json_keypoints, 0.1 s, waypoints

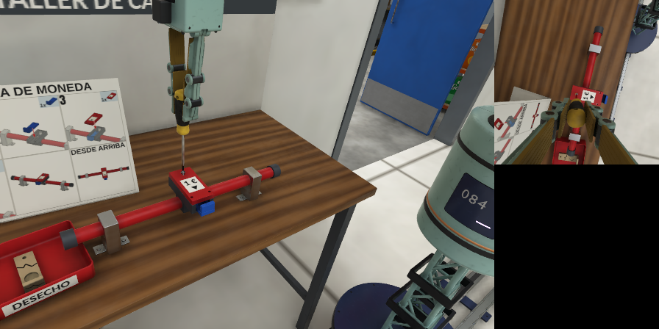R 662 -463 1112, 0 0 -100, -7 100 0, 32. Base. Camera 980 128 1420, -55 -63 -55, -80 59 12
{"arm": {"points": [662.1, -463.1, 1232.1, 664.1, -489.0, 1112.1, 660.6, -437.2, 1112.1]}, "base": [0.0, 0.0, 0.000]}

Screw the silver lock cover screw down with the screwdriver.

{"arm": {"points": [662.3, -463.2, 1232.1, 665.3, -472.8, 1112.2, 659.7, -453.6, 1112.1]}, "base": [0.4, -0.1, 0.000]}
